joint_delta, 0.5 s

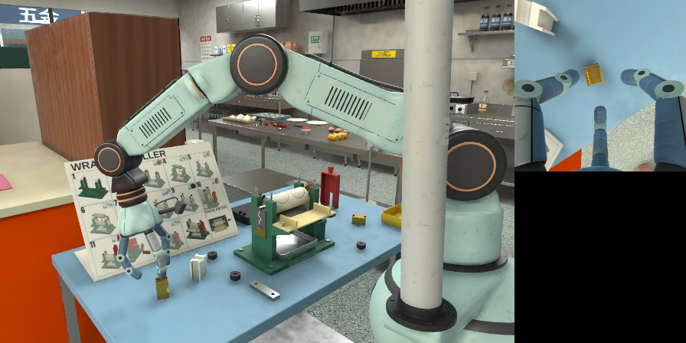R joints -39 56 68 0 68 -78, 431 369 75, -23 -12 -97, -46 89 -1, 58, tips 0 -37 147, 32 19 147, -33 19 147. Torso joints 310. Base. Camera -286 672 501, 74 -61 -27, -64 -77 0

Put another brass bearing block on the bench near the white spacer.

R436630281379718270500i500500500m500500500 B500500500
